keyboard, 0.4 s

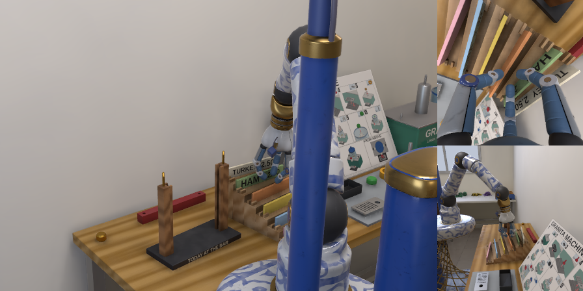R 152 738 1585, -11 99 10, -69 -15 71, 26, tips 0 -22 146, 18 11 146, -18 11 146. Base. Camera 865, 0 38 92, 100 -1 0

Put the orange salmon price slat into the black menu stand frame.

> d3 f25 i1 x12 thumb 0 7 0 index -6 -3 0 middle 6 -3 0
